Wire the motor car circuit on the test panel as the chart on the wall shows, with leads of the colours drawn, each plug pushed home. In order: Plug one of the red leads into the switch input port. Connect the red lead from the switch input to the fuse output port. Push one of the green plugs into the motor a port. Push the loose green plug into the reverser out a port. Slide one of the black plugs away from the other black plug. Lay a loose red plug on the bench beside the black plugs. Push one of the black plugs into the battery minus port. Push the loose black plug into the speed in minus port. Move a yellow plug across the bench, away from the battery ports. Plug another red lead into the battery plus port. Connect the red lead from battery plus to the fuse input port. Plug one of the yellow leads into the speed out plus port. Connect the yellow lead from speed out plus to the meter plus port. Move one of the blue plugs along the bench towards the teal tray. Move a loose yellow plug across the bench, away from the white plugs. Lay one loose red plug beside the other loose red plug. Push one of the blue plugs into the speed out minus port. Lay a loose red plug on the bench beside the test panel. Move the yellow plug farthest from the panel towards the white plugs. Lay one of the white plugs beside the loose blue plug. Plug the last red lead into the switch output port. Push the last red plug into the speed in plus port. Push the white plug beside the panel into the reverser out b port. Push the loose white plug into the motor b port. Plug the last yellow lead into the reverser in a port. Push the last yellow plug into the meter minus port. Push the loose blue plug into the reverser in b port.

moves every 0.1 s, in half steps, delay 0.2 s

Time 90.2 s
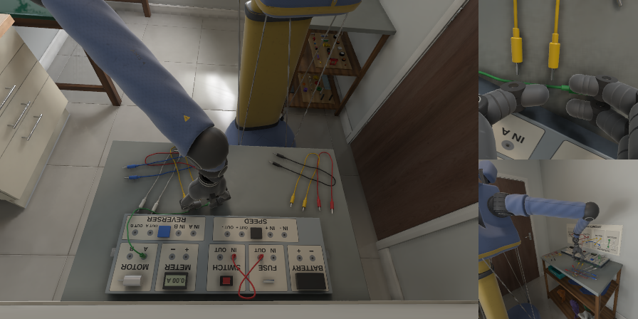C559 R488693323489599496592512538020t500478658i515521660m485520660e421554382

R502504502
R502506502
R502508502
R502508502
R500508502
R500506502
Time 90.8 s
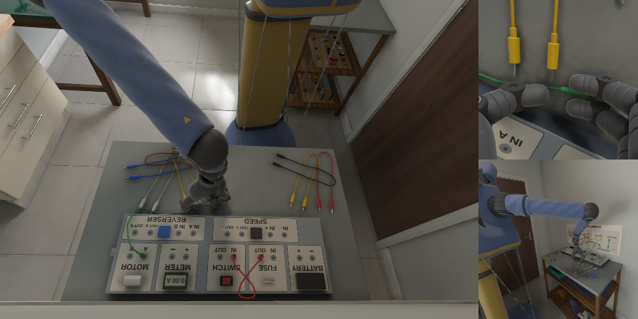C559 R488694323489599496592512538020t500478658i515521660m485520660e422554382

R501506504
R503506504
R502496502i500500501m500501501
hold
hold
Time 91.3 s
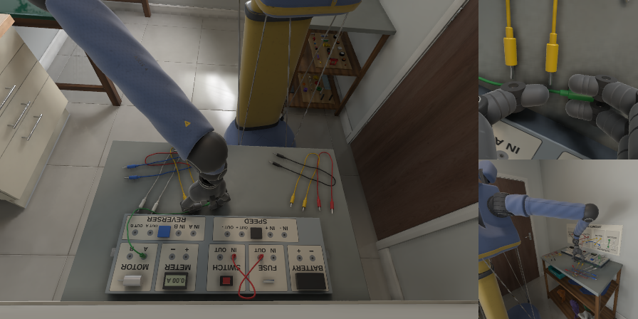C559 R488697323489599496592512538019t500478658i515520659m485519659e422556382

Rm500501501
hold
hold
R494496517500486500500i500501501m500501501
R486496530500472500500
R483498534500468500500m500501501
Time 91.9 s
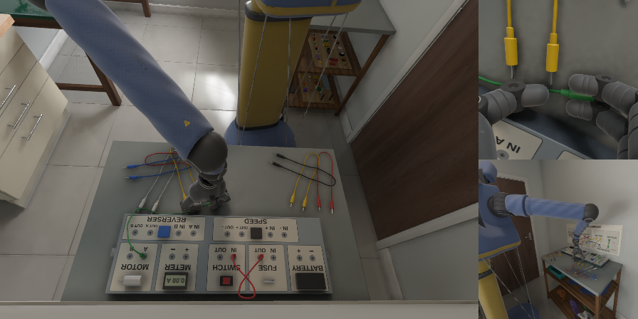C559 R488696324489599495591512540020t500478658i515520660m485520660e422556382

R484498532500470500500
R491492521500482500500
R497486510
R502476500
R504466501i500500499m500500499
